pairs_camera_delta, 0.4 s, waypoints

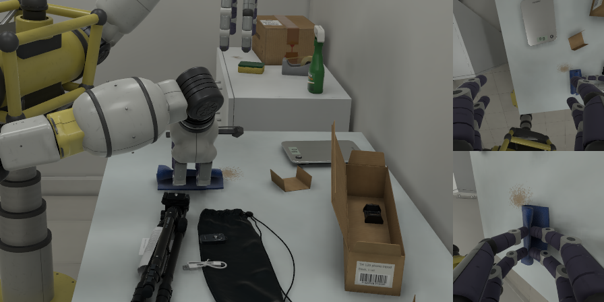R -95 44 1826, -11 50 86, 7 87 -49, 0, tips 29 -11 235, 29 15 235, -29 13 234, -29 -14 235. L 35 -325 2038, -3 94 34, -9 34 -94, 202, tips 29 117 235, 29 -117 235, -29 -117 235, -29 117 235. Camera 724, 3 -94 -35

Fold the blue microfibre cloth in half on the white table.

R: position x=+0 y=+1 z=+0 rotation rx=+0.2 ry=+0.0 rz=+0.1 grip=+1 thumb thumb_x=+0 thumb_y=+26 thumb_z=-13 index index_x=+0 index_y=-36 index_z=-18 middle middle_x=+0 middle_y=-36 middle_z=-18 ring ring_x=+0 ring_y=+36 ring_z=-19 | L: position x=+1 y=+1 z=+0 rotation rx=+0.1 ry=+0.0 rz=+0.0
